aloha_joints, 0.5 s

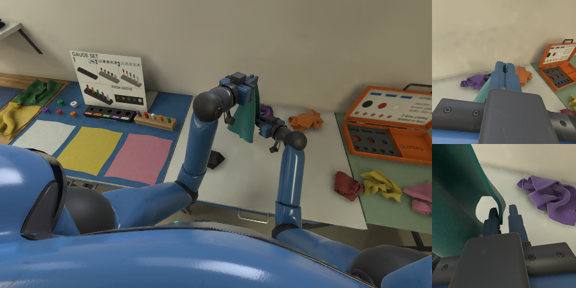R joints -1 6 114 33 -64 -32, 615 -94 977, 74 51 -44, 57 -82 0, 18. L joints -24 22 134 7 -78 2, 573 -27 1211, 84 -49 -21, -49 -87 8, 5. Torso joints 643. Base. Head 10 58. Camera 98 12 1554, 52 9 -85, 17 -98 0
[-0.411, 0.377, 2.343, 0.119, -1.359, 0.037, 0.05, -0.020, 0.108, 1.981, 0.584, -1.123, -0.560, 0.19, 0.643, 0.000, 0.000, 0.000, 0.174, 1.013]

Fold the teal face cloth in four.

[-0.411, 0.376, 2.343, 0.120, -1.358, 0.036, 0.07, -0.029, 0.106, 1.992, 0.574, -1.125, -0.548, 0.02, 0.643, 0.000, 0.000, 0.000, 0.176, 1.013]
